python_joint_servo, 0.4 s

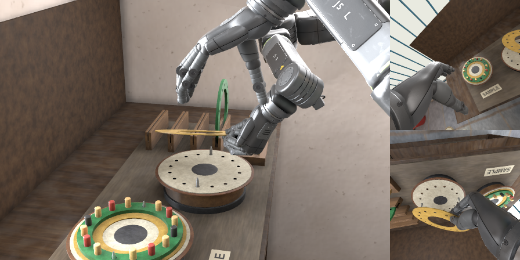R joints 80 -2 -99 100 43 -105 -28, 429 20 198, 75 -61 -26, 4 43 -90, 0, tips 15 40 124, 23 50 126, 6 52 124, -10 42 56, -22 42 51. L joints 71 69 -38 121 75 -95 40, 414 319 394, 0 0 -100, -100 5 0, 96, tips 15 12 123, 21 -106 124, 4 -106 125, -13 -107 122, -28 -104 102. Torso joints 333. Base. Camera 347 998 620, 15 -91 -39, -99 -16 0
right.servo_j([1.403, -0.027, -1.736, 1.740, 0.750, -1.836, -0.490])
right.gripper.move(0.000)
right.move_thumb(0.015, 0.040, 0.124)
right.move_index(0.023, 0.050, 0.126)
right.move_middle(0.006, 0.052, 0.124)
right.move_ring(-0.010, 0.042, 0.056)
right.move_little(-0.022, 0.042, 0.051)
left.servo_j([1.242, 1.213, -0.659, 2.118, 1.314, -1.663, 0.704])
left.gripper.move(0.096)
left.move_thumb(0.015, 0.012, 0.123)
left.move_index(0.021, -0.106, 0.124)
left.move_middle(0.004, -0.106, 0.125)
left.move_ring(-0.013, -0.107, 0.122)
left.move_little(-0.028, -0.104, 0.102)
torso.move(0.333)
base.move(0.000, 0.000, 0.000)

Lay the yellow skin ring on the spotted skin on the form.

right.servo_j([1.409, -0.017, -1.966, 1.869, 0.683, -1.814, -0.698])
right.move_thumb(0.020, 0.074, 0.105)
right.move_index(0.018, 0.031, 0.116)
right.move_middle(0.005, 0.038, 0.117)
right.move_ring(-0.011, 0.042, 0.057)
left.servo_j([1.243, 1.213, -0.659, 2.118, 1.315, -1.664, 0.704])
